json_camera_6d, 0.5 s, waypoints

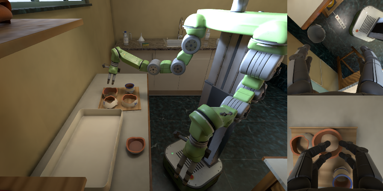R -278 -116 1180, -31 83 47, -12 -52 84, 20, tips 18 -19 147, 18 17 147, -18 18 147, -18 -18 147. L 187 281 568, 0 82 57, 67 -43 61, 126, tips 18 74 147, 18 -74 147, -18 -74 147, -18 74 147. Base. Camera 701, -1 -82 -57
{"right": {"position": [-0.278, -0.116, 1.180], "rotation": [-0.944, -0.201, -0.263, -0.123, -0.525, 0.842], "gripper": 0.020, "thumb": [0.018, -0.019, 0.147], "index": [0.018, 0.017, 0.147], "middle": [-0.018, 0.018, 0.147], "ring": [-0.018, -0.018, 0.147]}, "left": {"position": [0.187, 0.281, 0.568], "rotation": [-0.743, -0.381, 0.550, 0.669, -0.426, 0.609], "gripper": 0.126, "thumb": [0.018, 0.074, 0.147], "index": [0.018, -0.074, 0.147], "middle": [-0.018, -0.074, 0.147], "ring": [-0.018, 0.074, 0.147]}, "base": [0.000, 0.000, 0.000]}

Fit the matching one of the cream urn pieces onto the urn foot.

{"right": {"position": [-0.284, -0.100, 1.168], "rotation": [-0.839, -0.374, 0.396, 0.532, -0.406, 0.743], "gripper": 0.087, "thumb": [0.018, -0.054, 0.146], "index": [0.018, 0.053, 0.146], "middle": [-0.018, 0.054, 0.146], "ring": [-0.018, -0.054, 0.146]}, "left": {"position": [0.187, 0.281, 0.568], "rotation": [-0.743, -0.381, 0.550, 0.669, -0.426, 0.609], "gripper": 0.126, "thumb": [0.018, 0.074, 0.147], "index": [0.018, -0.074, 0.147], "middle": [-0.018, -0.074, 0.147], "ring": [-0.018, 0.074, 0.147]}, "base": [0.000, 0.000, 0.000]}
